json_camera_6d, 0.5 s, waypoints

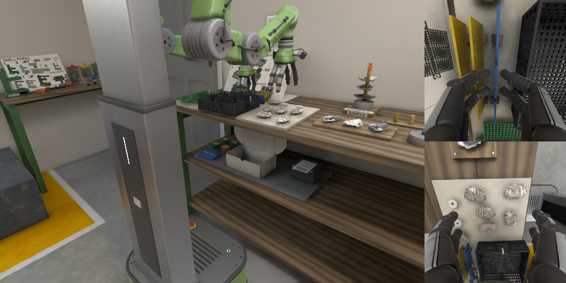R 299 -236 1074, 5 91 40, -69 32 -65, 126, tips 18 -74 147, 18 74 147, -18 74 147, -18 -74 147. L 186 -262 1378, 6 92 40, -69 33 -65, 16, tips 18 16 147, 18 -16 147, -18 -17 146, -18 16 146. Base. Camera 1180, -6 -92 -40
{"right": {"position": [0.299, -0.236, 1.074], "rotation": [0.722, 0.241, -0.649, -0.690, 0.324, -0.648], "gripper": 0.126, "thumb": [0.018, -0.074, 0.147], "index": [0.018, 0.074, 0.147], "middle": [-0.018, 0.074, 0.147], "ring": [-0.018, -0.074, 0.147]}, "left": {"position": [0.186, -0.262, 1.378], "rotation": [0.721, 0.234, -0.652, -0.690, 0.327, -0.645], "gripper": 0.016, "thumb": [0.018, 0.016, 0.147], "index": [0.018, -0.016, 0.147], "middle": [-0.018, -0.017, 0.146], "ring": [-0.018, 0.016, 0.146]}, "base": [0.000, 0.000, 0.000]}

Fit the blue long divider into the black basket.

{"right": {"position": [0.298, -0.236, 1.074], "rotation": [0.719, 0.241, -0.651, -0.692, 0.325, -0.644], "gripper": 0.126, "thumb": [0.018, -0.074, 0.147], "index": [0.018, 0.074, 0.147], "middle": [-0.018, 0.074, 0.147], "ring": [-0.018, -0.074, 0.147]}, "left": {"position": [0.184, -0.259, 1.376], "rotation": [0.719, 0.231, -0.655, -0.691, 0.329, -0.643], "gripper": 0.017, "thumb": [0.018, 0.015, 0.146], "index": [0.018, -0.016, 0.147], "middle": [-0.018, -0.017, 0.146], "ring": [-0.018, 0.017, 0.146]}, "base": [-0.001, 0.000, 0.000]}
